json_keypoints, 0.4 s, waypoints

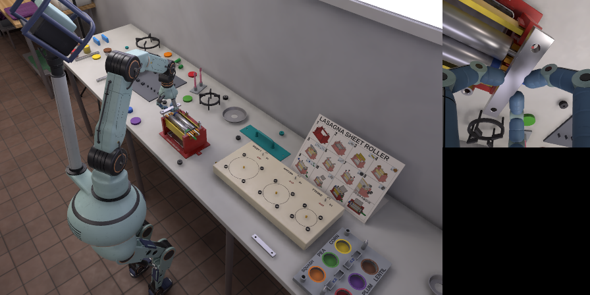R 433 182 147, 0 2 -100, 11 99 2, 23, tips 0 -23 132, 15 9 132, -15 10 132. Base. Camera -414 -1021 1250, 52 51 -69, 70 -71 0
{"arm": {"points": [433.4, 178.9, 267.3, 431.0, 160.6, 146.8, 435.8, 203.0, 147.8], "thumb": [0.0, -22.6, 132.2], "index": [14.9, 9.3, 131.8], "middle": [-15.2, 9.5, 131.6]}, "base": [0.0, 0.0, 0.000]}

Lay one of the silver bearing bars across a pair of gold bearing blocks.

{"arm": {"points": [432.7, 178.3, 251.1, 431.1, 167.3, 130.9, 434.3, 195.0, 131.5], "thumb": [0.0, -16.7, 129.3], "index": [14.4, 4.6, 130.4], "middle": [-15.7, 5.6, 130.5]}, "base": [0.1, 0.1, 0.000]}
